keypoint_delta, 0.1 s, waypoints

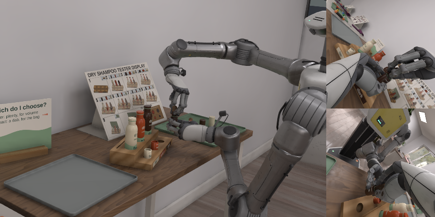R 85 498 1660, -19 96 -21, 54 -8 -84, 12, tips 16 36 133, 25 64 135, 6 65 135, -11 44 64. L 87 540 1649, -57 2 82, 82 0 57, 20, tips 15 -32 134, 26 -68 136, 7 -68 135, -11 -47 60. Base. Camera 1497, 2 28 96, 100 -7 0

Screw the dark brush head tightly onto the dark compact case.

R511500489496499515468501529t502525490i498488496m500487494r500501497 L501499500488501492513501509t498462483i497519492m499517492r500501500 B500499500
